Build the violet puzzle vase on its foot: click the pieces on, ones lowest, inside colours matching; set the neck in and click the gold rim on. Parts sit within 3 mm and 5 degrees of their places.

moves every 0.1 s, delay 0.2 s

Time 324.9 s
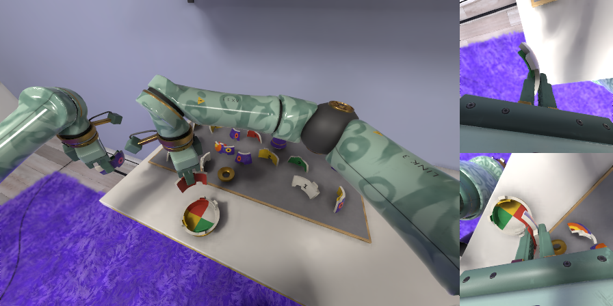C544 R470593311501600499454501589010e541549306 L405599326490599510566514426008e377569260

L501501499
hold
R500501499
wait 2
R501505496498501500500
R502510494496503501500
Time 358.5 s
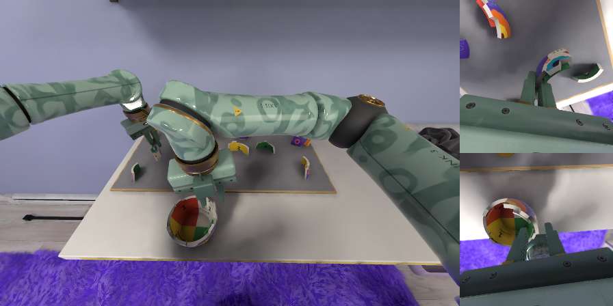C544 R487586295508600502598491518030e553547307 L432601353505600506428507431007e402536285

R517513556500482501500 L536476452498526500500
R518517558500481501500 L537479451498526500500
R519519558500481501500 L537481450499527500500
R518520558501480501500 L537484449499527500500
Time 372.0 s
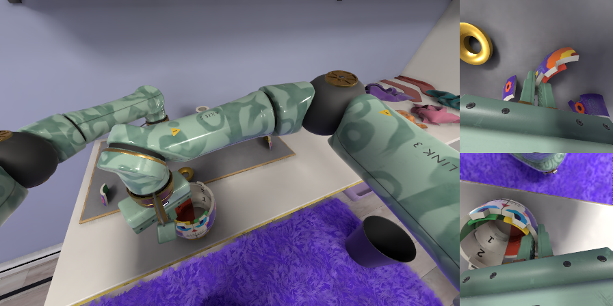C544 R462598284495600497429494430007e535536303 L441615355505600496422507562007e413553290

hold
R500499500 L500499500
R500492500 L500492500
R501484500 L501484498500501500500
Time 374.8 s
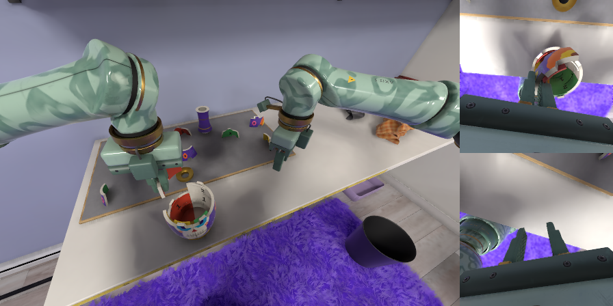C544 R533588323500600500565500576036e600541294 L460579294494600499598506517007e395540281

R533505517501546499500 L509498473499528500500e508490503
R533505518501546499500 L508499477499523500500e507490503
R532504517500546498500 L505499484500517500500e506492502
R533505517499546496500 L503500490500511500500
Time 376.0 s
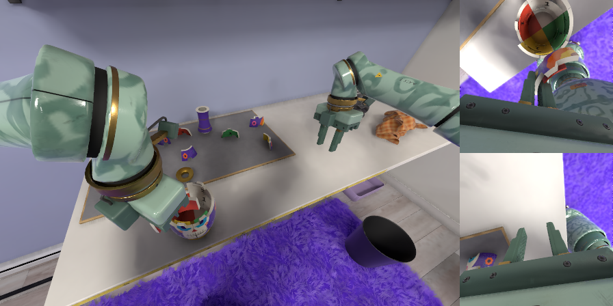C544 R577593345505598482530481407036e607546290 L467576277494600503589507454007e400536284

R515500508494523500500
R509501505496515500500
R504500502498507500500
hold
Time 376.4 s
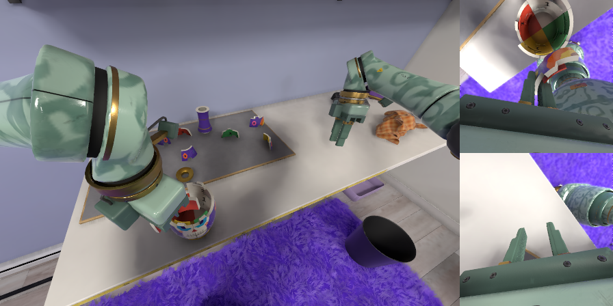C544 R586593350494595468483468407036e600545295 L467576277494600503589507454007e400536284

hold
L500501499500501500500
hold
hold
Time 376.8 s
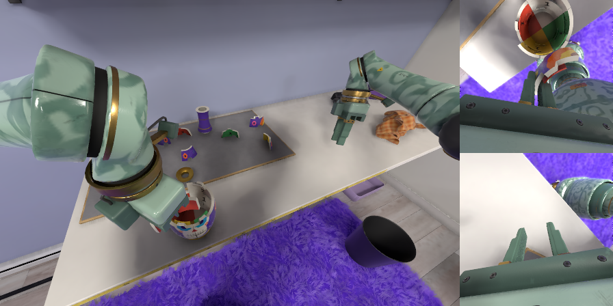C544 R587593350491594467477466409036e598545296 L467576277494600503589507454007e400536284

hold
hold
R499501499
hold
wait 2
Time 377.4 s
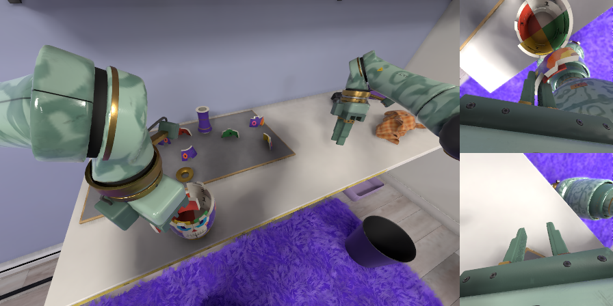C544 R587593350492594467477466409036e598545296 L467576277494600503588507454007e400537284

B501499502
B503496508
B506492515
R500502500 B510489522
B513486529
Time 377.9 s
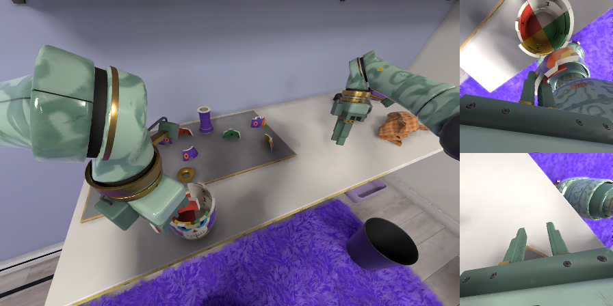C544 R587593350492594467477466409036e598545295 L467576277494600503588507454007e400537285

B515482535
B518480541
B520478545
B521476548
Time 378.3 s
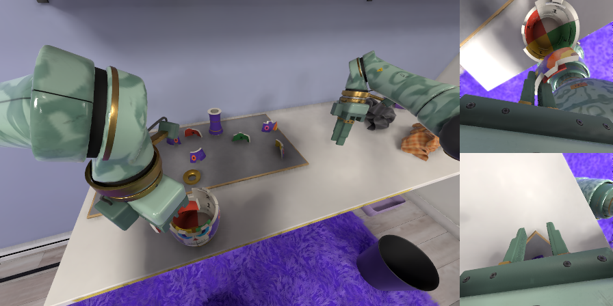C544 R587593350492594467477466409036e599545293 L467576277494600503588507454007e400537285

B522475550
B523475551
B523475551
B522475550
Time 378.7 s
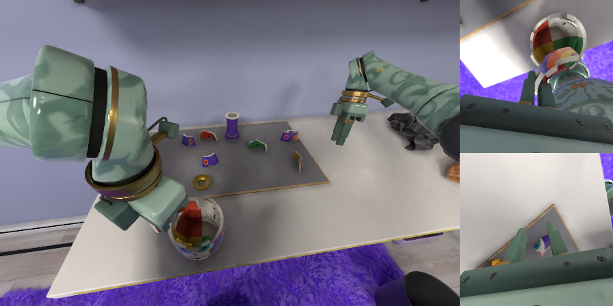C544 R587593350492594467477466409036e598545293 L467576277494600503588507454007e400537285

B521477547
B519479544
B517481539
L499501499 B514483533
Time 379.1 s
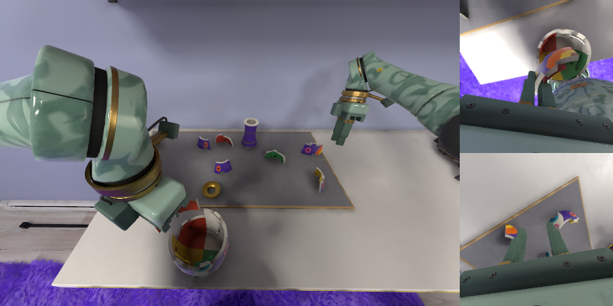C544 R587593350492594467477466409036e598545293 L467576277494600503588507454007e400537285

B511486527
B509490520
B506494512
B502497505
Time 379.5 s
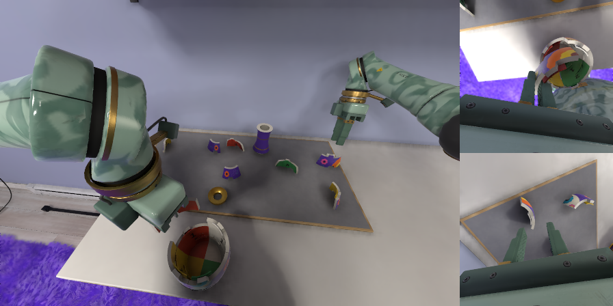C544 R587593350492594467477466409036e598545295 L466576277494600503588507454007e400537284

hold
hold
hold
hold
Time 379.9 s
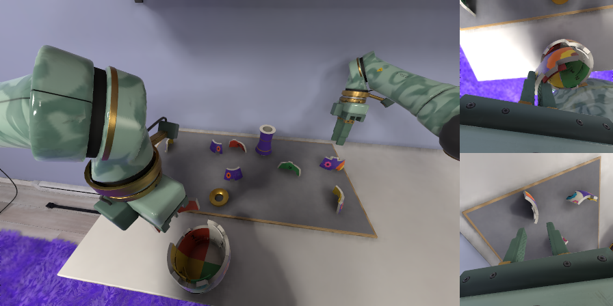C544 R587593350492594467477466409036e598545296 L466576277494600503588507454007e400537284

R503511494500501500500 L503517501499499499500
R505522489500502500500 L506532503498498499500
R503529488500502500500e516512489 L505529502499498499500
R500531488500502500500 L502520500500499499500
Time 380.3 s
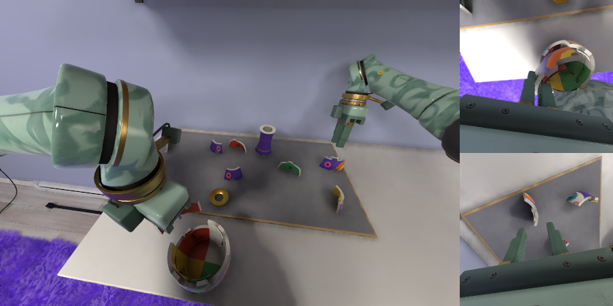C544 R588596349491594467476466409036e600546295 L467581278495600502589506454007e400539285

R499529487 L501520498
R498526489 L501524498
R498520493 L501522498
R499512496 L501516498
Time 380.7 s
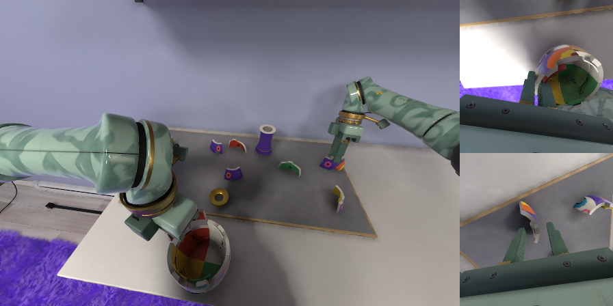C544 R588609344491594467474466410036e605553291 L468591278495600501590505456007e401549285

L501511498
L500509499e501508499
L500506499
hold
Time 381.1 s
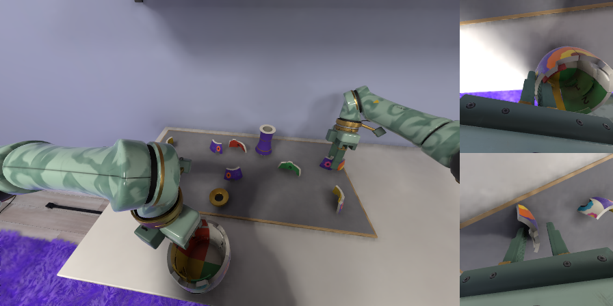C544 R588613342491594467474466410036e607556289 L469598277495600501589505456007e401556285

hold
R500501499500500500464 L500505499
L500509499
L499508500
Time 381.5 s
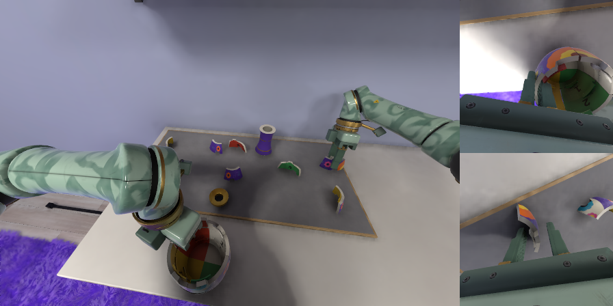C544 R588613342491594467474466410036e607556289 L469599277495600502590505456007e401558284

hold
L499504500
L499502500
L499501500
